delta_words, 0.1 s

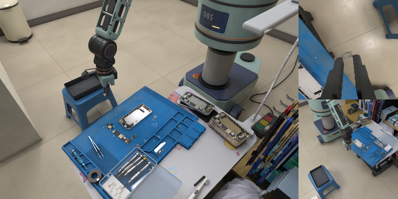R -189 613 628, -9 100 -4, -44 0 90, 16. Camera 1083, -1 71 70, 100 1 0

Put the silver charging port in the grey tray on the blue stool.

R left 33 down 6 away 62 tipnear 2 cw 8 tipleft 3 close 2
